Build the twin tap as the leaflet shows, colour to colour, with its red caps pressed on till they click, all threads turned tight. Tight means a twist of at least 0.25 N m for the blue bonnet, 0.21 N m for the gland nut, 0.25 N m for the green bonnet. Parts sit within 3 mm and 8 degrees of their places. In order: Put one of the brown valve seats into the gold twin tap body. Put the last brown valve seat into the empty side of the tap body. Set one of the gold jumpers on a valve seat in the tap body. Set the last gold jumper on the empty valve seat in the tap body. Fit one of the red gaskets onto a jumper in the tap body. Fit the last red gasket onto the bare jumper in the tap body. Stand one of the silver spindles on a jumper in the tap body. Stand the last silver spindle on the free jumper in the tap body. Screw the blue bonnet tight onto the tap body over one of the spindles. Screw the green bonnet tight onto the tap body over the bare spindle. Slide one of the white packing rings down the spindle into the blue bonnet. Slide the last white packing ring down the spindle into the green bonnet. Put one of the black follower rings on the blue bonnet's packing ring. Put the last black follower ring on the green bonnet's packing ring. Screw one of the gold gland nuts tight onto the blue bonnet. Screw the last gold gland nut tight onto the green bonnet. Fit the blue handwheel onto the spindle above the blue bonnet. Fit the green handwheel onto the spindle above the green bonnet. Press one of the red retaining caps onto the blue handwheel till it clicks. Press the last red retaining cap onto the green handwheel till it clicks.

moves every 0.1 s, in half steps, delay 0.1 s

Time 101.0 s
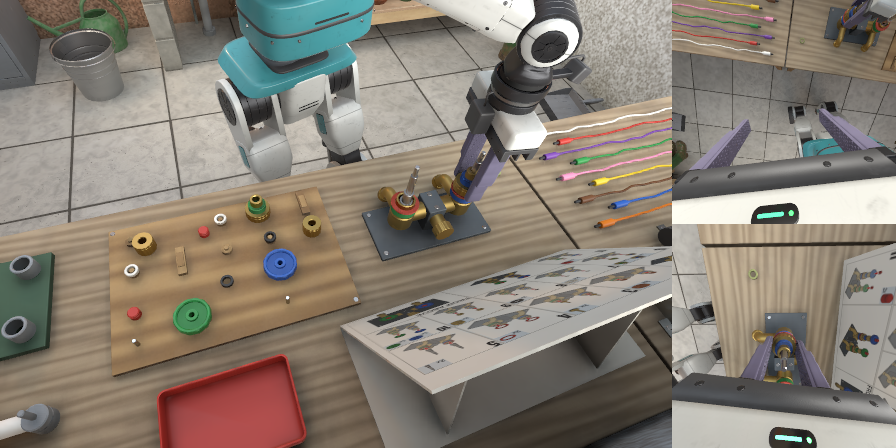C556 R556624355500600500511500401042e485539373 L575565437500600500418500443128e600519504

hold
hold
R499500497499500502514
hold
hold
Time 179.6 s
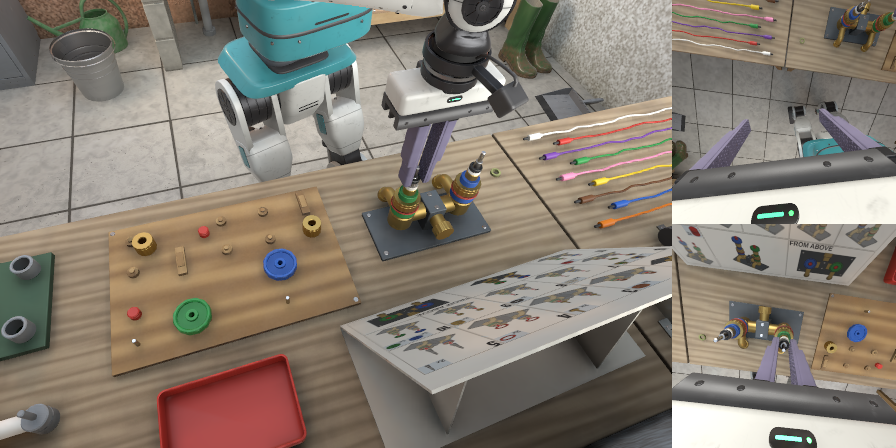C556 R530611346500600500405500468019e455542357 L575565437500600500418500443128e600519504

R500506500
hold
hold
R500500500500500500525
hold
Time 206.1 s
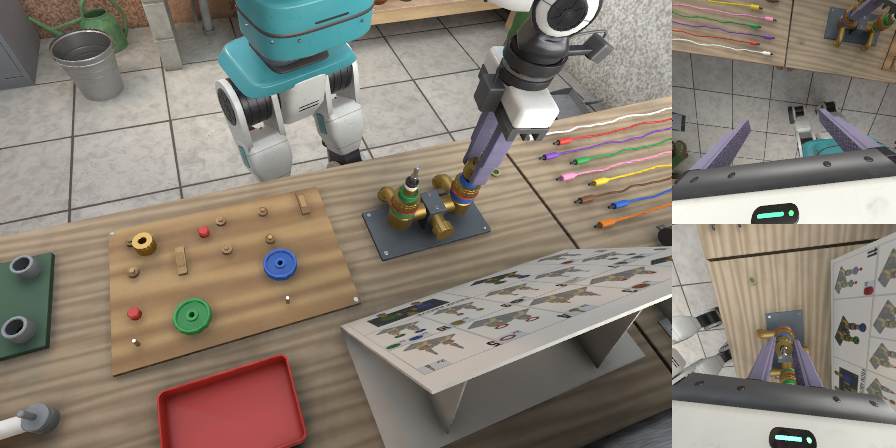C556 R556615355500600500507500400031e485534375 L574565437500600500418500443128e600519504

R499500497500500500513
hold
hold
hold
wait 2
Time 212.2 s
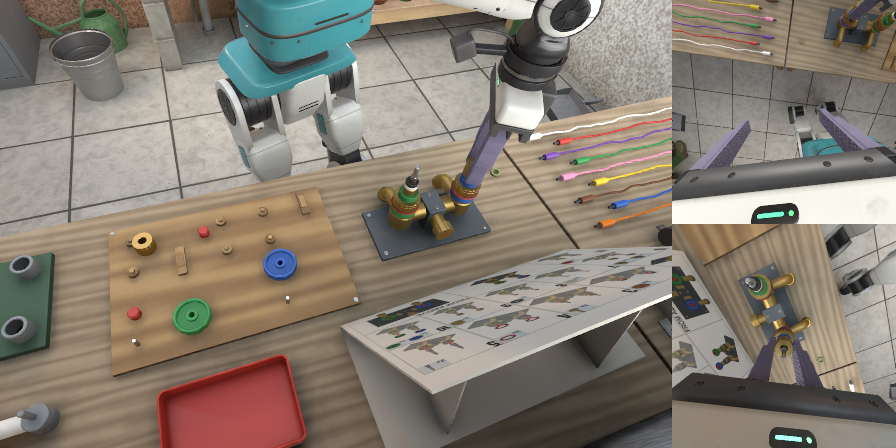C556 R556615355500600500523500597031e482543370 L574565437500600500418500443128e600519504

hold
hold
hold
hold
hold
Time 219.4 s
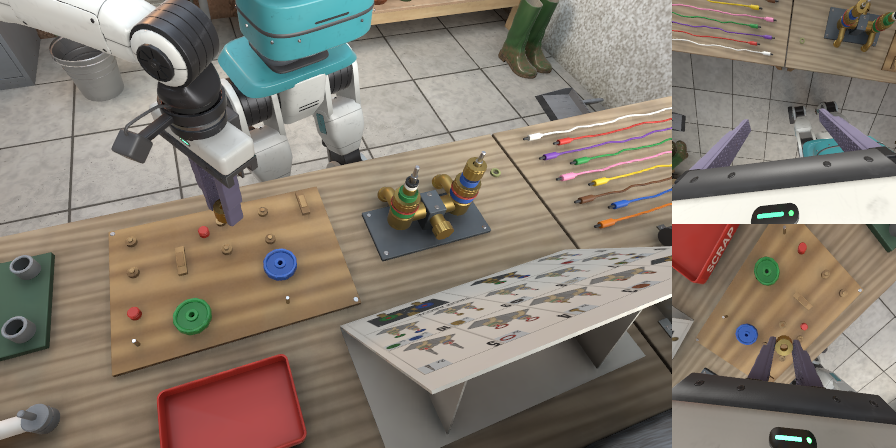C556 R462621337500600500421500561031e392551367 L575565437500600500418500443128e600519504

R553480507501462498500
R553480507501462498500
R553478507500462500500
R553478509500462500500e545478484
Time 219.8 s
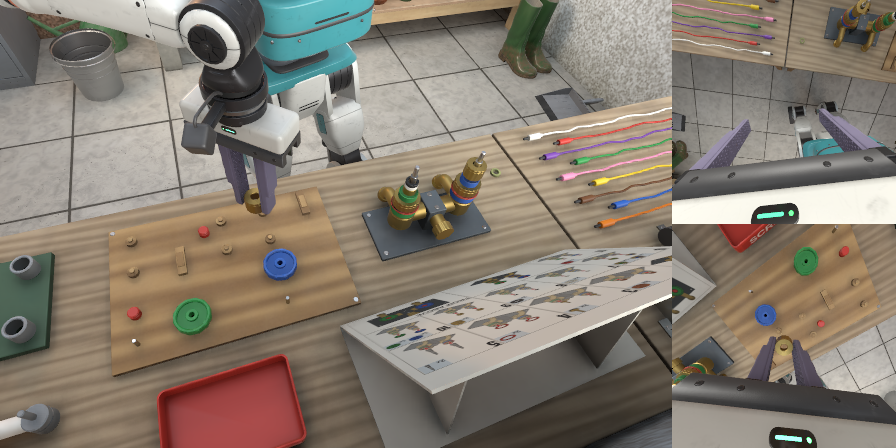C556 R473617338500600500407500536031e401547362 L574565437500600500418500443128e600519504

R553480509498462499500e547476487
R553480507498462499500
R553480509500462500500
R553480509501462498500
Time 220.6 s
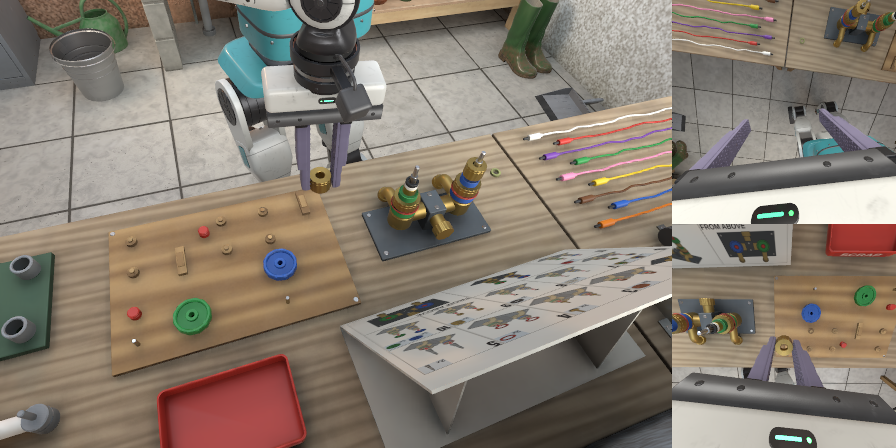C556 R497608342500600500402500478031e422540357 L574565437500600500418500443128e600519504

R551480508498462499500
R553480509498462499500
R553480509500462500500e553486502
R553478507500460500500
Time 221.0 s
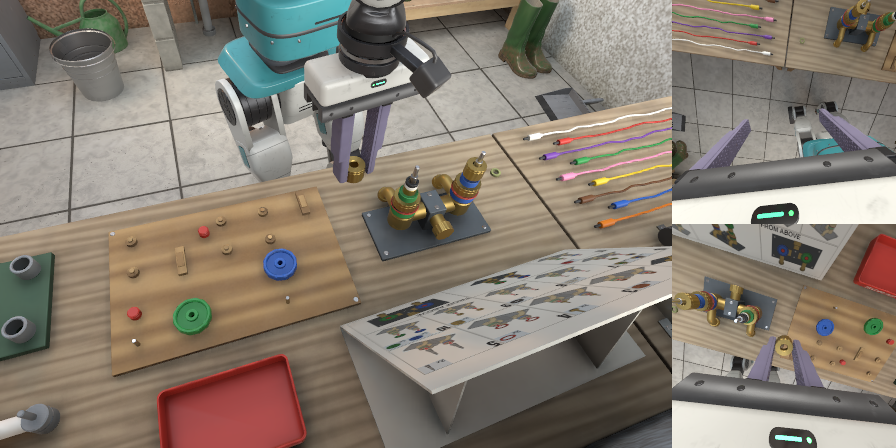C556 R508604344500600500413500451031e433538356 L574565437500600500418500443128e600519504

R553478507500460500500
R553480509500462500500
R553482509501462498500
R551484508499464497500
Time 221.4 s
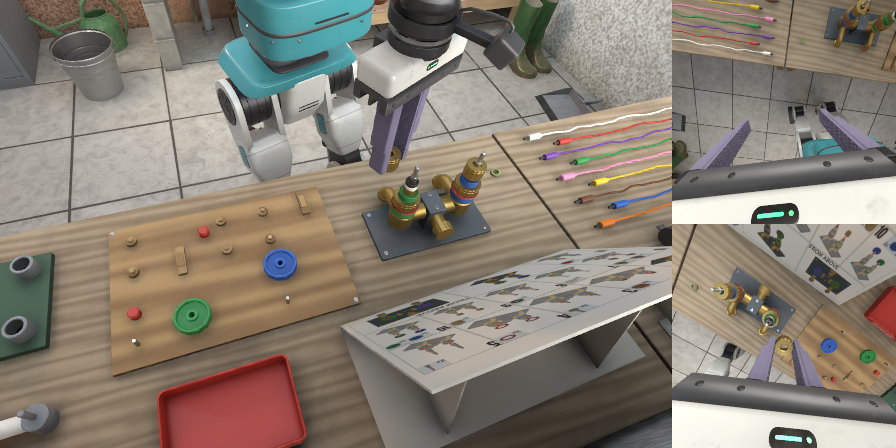C556 R520599345499600500431500428031e445536357 L575565437500600500418500443128e600519504

R547488506498468499500
R537496504500474500500
R523504503500482500500
R511506500498490499500
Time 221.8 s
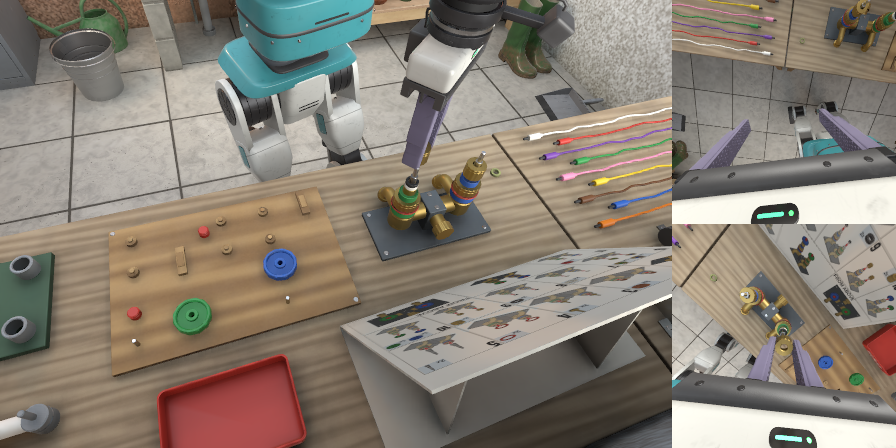C556 R529598346500600500449500414031e454536358 L575565437500600500418500443128e600519504

R504502500498496499500
R502500501500498500500
R500500500
hold
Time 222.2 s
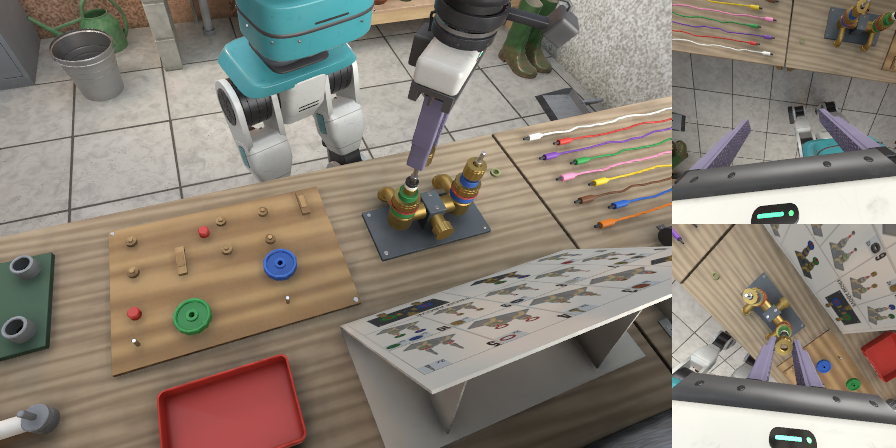C556 R530598346500600500452500412031e456537359 L575565437500600500418500443128e600519504

R498506499
R500520500
R500532500
R500536500
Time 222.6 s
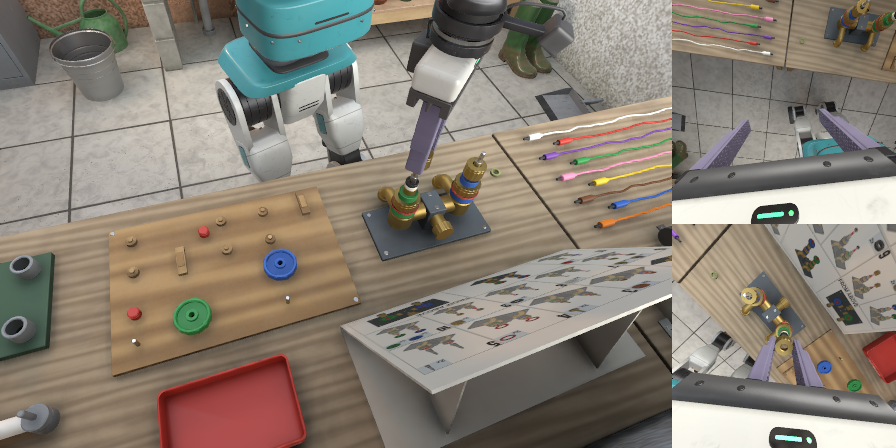C556 R530601346500600500452500412031e456538358 L575565437500600500418500443128e600519504

R500534500
R500530500
R500526500e501506498
R499522502e498502499
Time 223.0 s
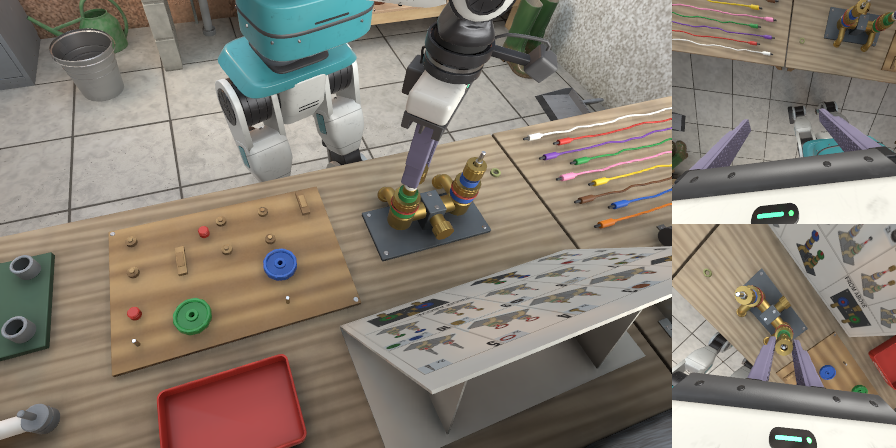C556 R530608346500600500452500412031e455541357 L575565437500600500418500443128e600519504

R499518502
R498516499
R500514500
R502512501
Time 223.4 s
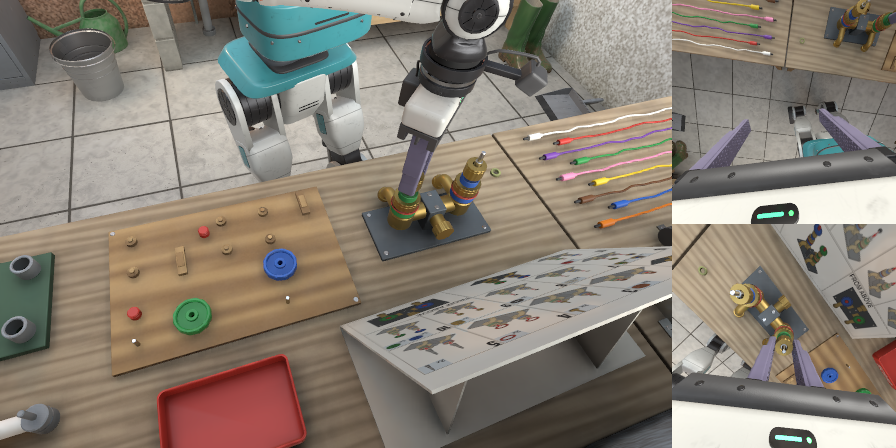C556 R530612346500600500452500412031e455542357 L575565437500600500418500443128e600519504

R500508500500524500500
R500504500500566500500
R500504500500598500500
R500504500500608500500e503488503
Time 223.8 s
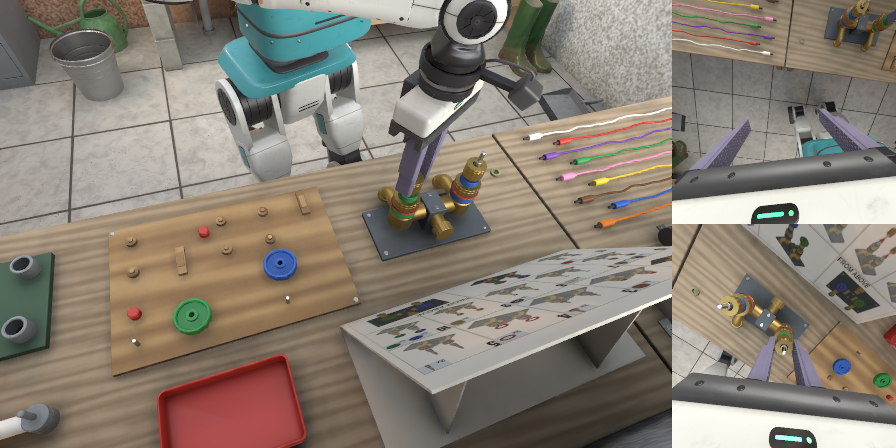C556 R530613346500600500427500432031e455543357 L574565437500600500418500443128e600519504

R500504500500608500500
R502504501500608500500
R502504501500610500500
R502504501500610500500e504486506
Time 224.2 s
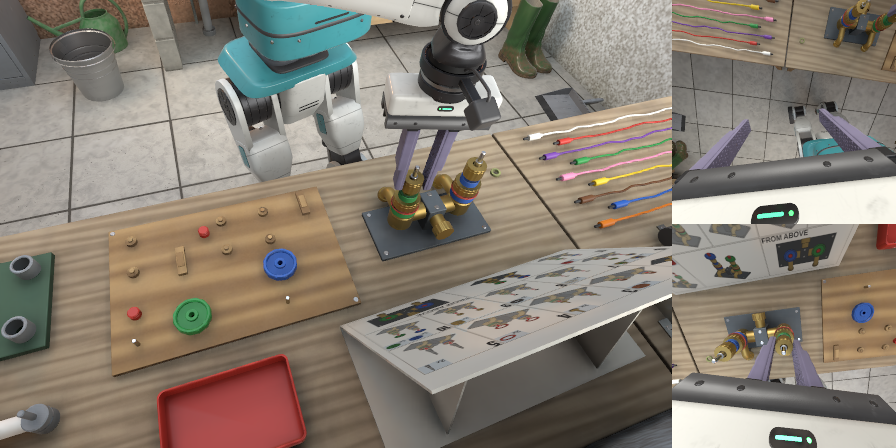C556 R530613347500600500400500506031e456540357 L574565437500600500418500443128e600519504

R502504501500608500500
R503504499500608500500
R503504499500610500500e501484507
R503504499500610500500
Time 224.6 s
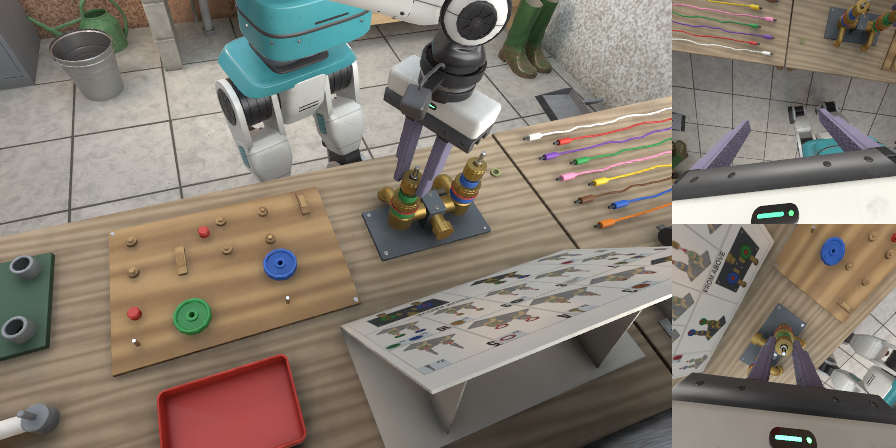C556 R530613346500600500435500576031e456538359 L574565437500600500418500443128e600519504

R501504498500608500500
R501504498500608500500
R501504498500610500500e505482509
R501504498500610500500
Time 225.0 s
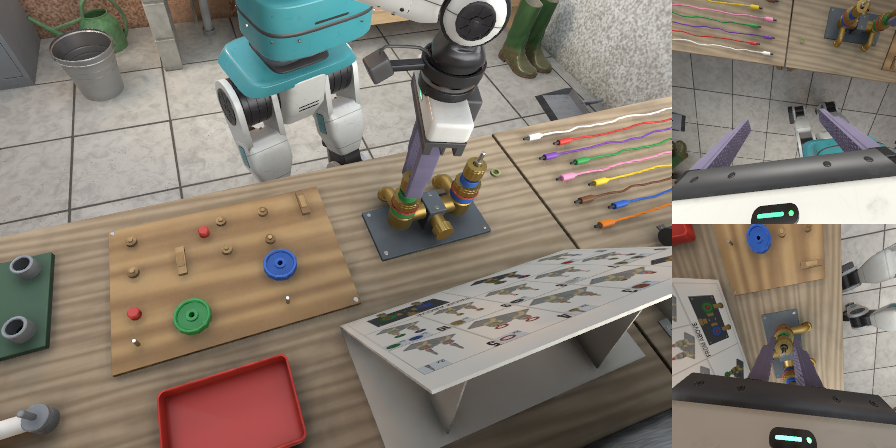C556 R530614346500600500510500599031e457534360 L574565437500600500418500443128e600519504

R501504498500608500500
R501504498500608500500
R501504498500610500500e510478513
R501504498500610500500e509484510
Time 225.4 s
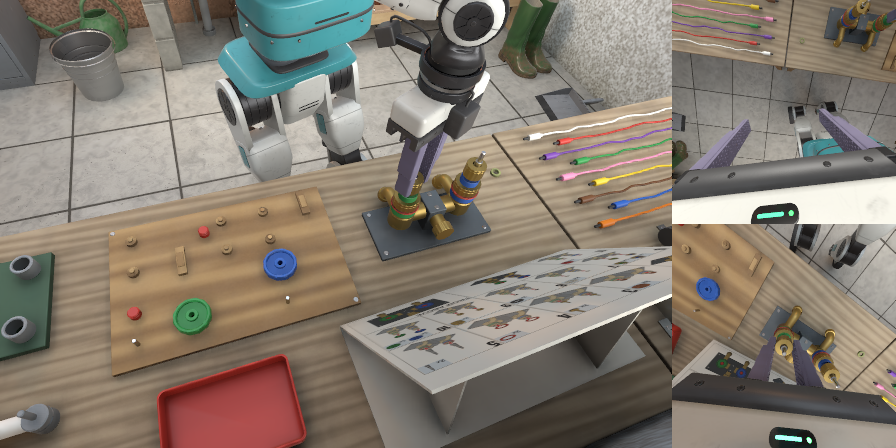C556 R530614346500600500579500561031e458531362 L574565437500600500418500443128e600519504

R501504498499608502500e503498503
R501504498499608502500
R501504498500608500500e500500500
R500504500500608500500
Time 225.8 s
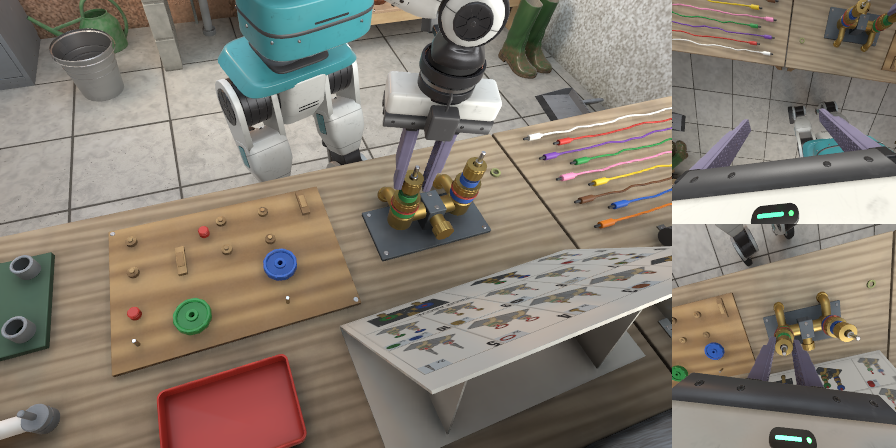C556 R530614346500600500599500485031e459528363 L574565437500600500418500443128e600519504

R500504500500608500500e499504497
R500504500500608500500
R500504500500610500500
R500504500499610502500
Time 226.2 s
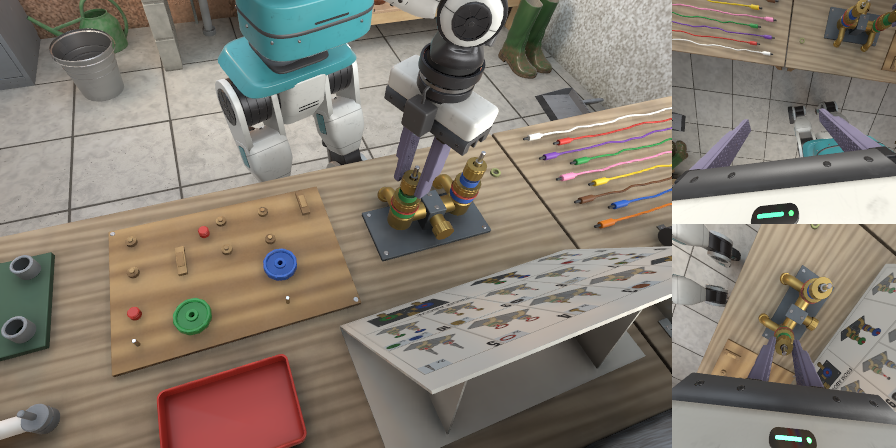C556 R530614346500600500558500418031e459528363 L574565437500600500418500443128e600519504

R500504500499584502500
R500504500500540500500
hold
R500504500500502500500
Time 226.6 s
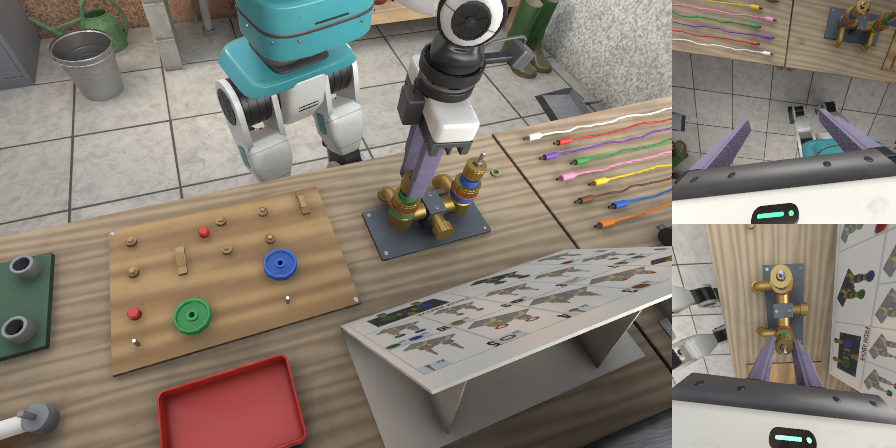C556 R530614346500600500513500401031e460525365 L574565437500600500418500443128e600519504

hold
hold
R500504500500500500513
hold
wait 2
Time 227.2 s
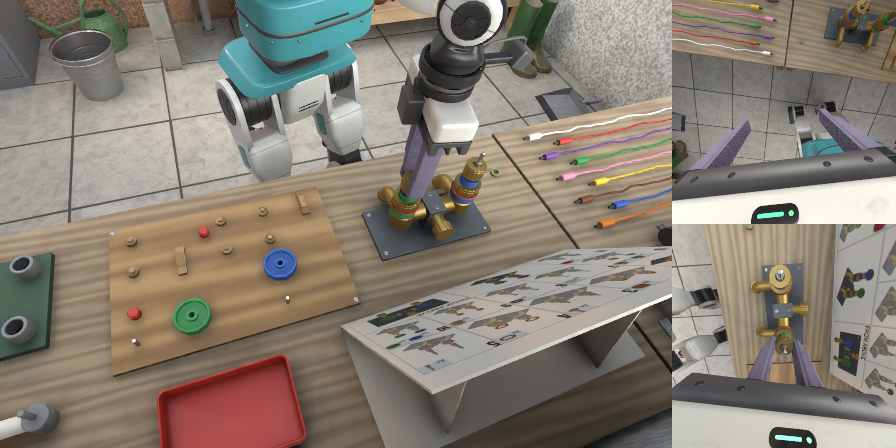C556 R530614346500600500512500401031e460525365 L574565437500600500418500443128e600519504

hold
hold
R500500500500474500500
R500500500500430500500
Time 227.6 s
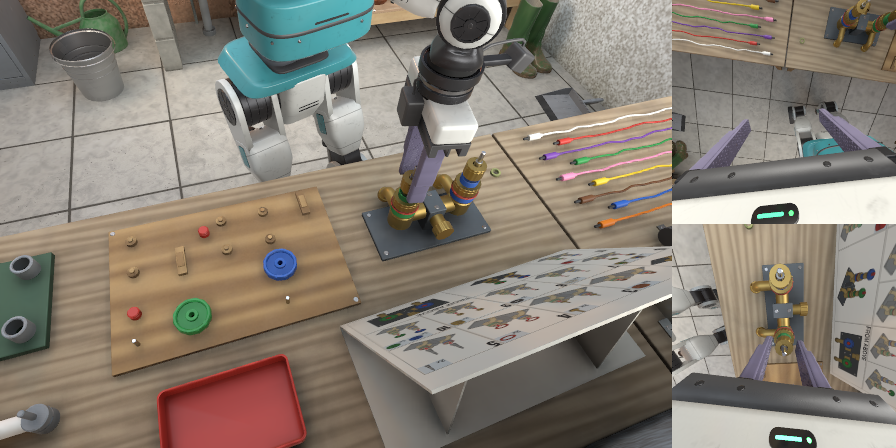C556 R530614347500600500515500401044e460525365 L575565437500600500418500443128e600519504

R501500498500402500500
R501500498500392500500
R501500498500390500500
R500500500500390500500
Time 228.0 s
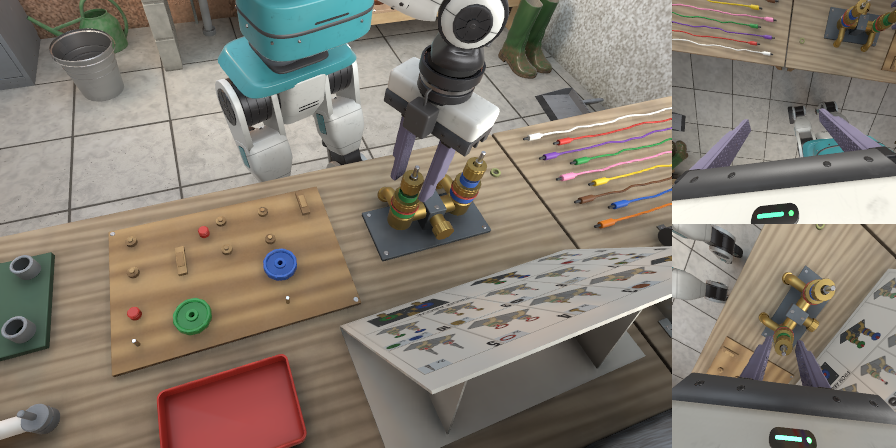C556 R530614346500600500576500436044e459529363 L575565437500600500418500443128e600519504

R500500500500390500500
R500500500500390500500
R500500500500390500500
R500500500500392500500e496512494
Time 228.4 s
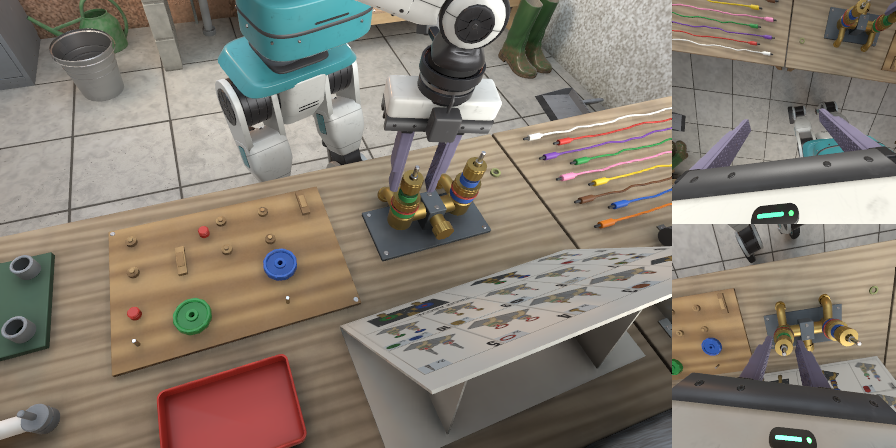C556 R530614346500600500599500513044e457533360 L575565437500600500418500443128e600519504

R500502500500392500500
R502500501500390500500
R500500500500390500500
R500500500500390500500
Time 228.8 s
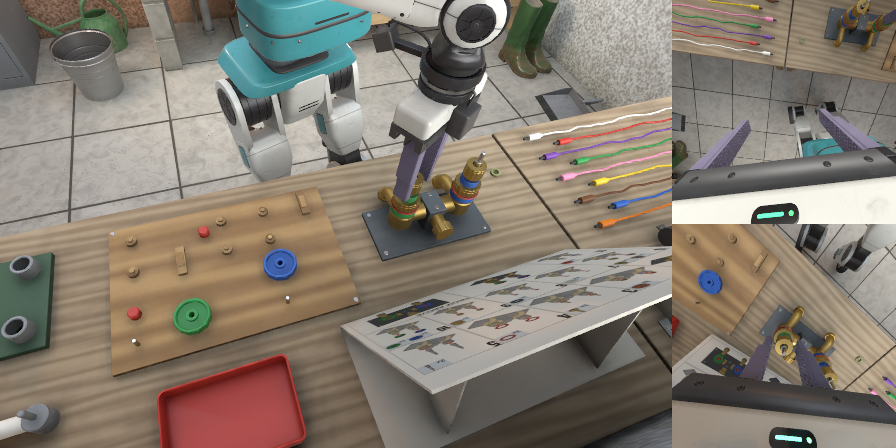C556 R530614346500600500559500581044e457537359 L575565437500600500418500443128e600519504

R500500500500390500500e497510497
R500500500500390500500
R500500500500390500500
R500500500502390501500
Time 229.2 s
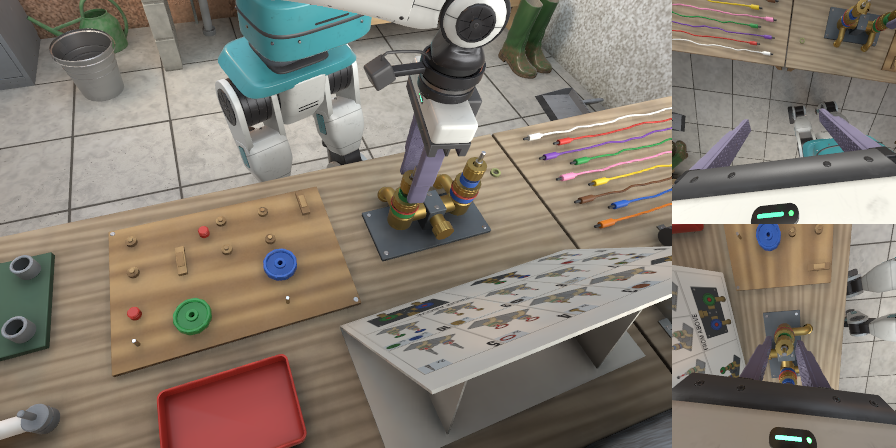C556 R530614346500600500480500598044e456540358 L575565437500600500418500443128e600520504

R500502500502390501500
R500502500500392500500e499506497
R500500500500392500500
R499500502500390500500
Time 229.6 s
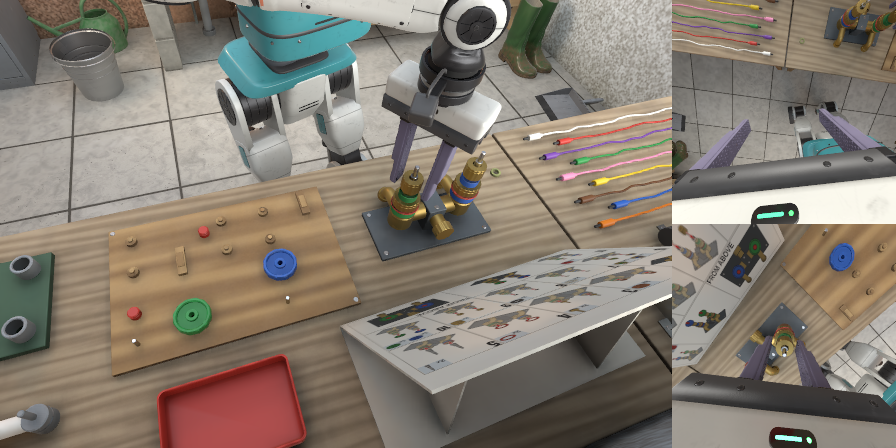C556 R530614346500600500415500553044e456543357 L575565437500600500418500443128e600519504

R499500502500390500500
R500500500500390500500
R500500500500390500500
R500500500500390500500
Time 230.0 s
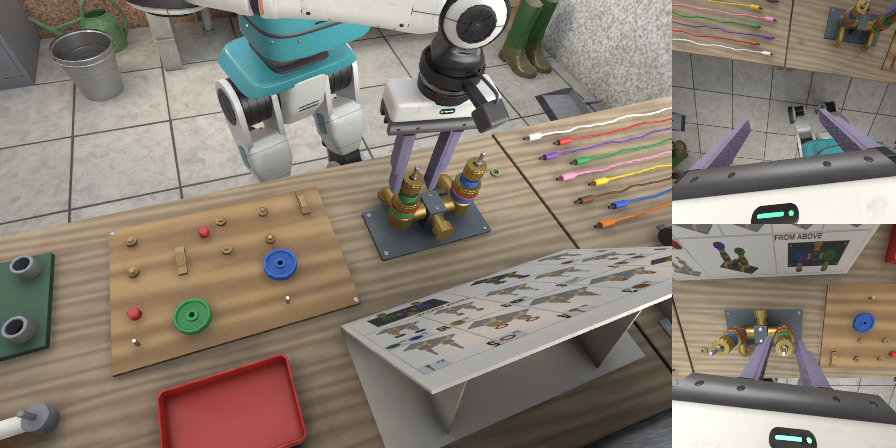C556 R530614347500600500404500473044e455545356 L574565437500600500418500443128e600519504

R500500500500390500500e500502500
R500500500500390500500
R500500500500416500500
R500500500500460500500
